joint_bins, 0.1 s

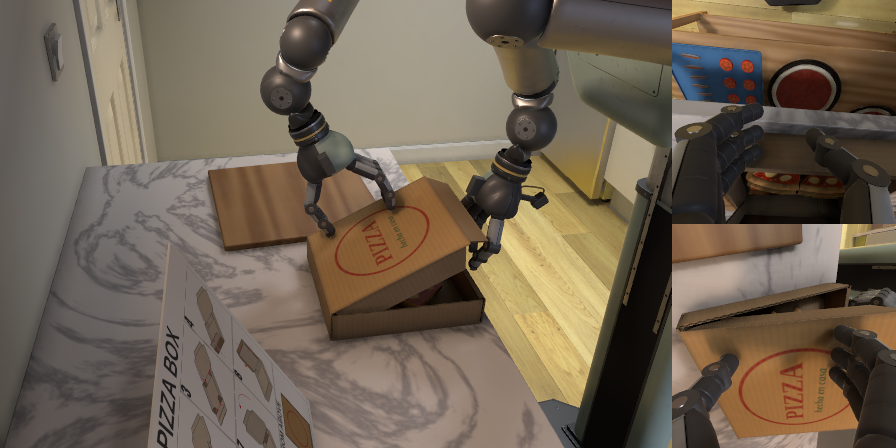R joints 107 13 -132 79 -56 52 -15, 506 -86 108, -45 17 -88, -88 10 47, 91, tips 0 -55 145, 23 54 147, 0 54 147, -23 53 147. L joints 101 -13 -120 127 -70 -24 132, 320 -30 34, 32 -3 -95, 10 99 0, 40, tips 0 30 145, 23 -28 147, 0 -28 146, -23 -28 146. Torso joints 783. Base. Camera 828 839 667, -25 -82 -51, -96 29 1

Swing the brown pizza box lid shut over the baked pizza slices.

120 116 119 102 123 139 115 185 128 128 128 128 128 128 128 128 128 128 128 128 128 128 128 128 128 128 128 81 128 128 128 128 128 128 128 128 128 128 128 128 129 128 128 128
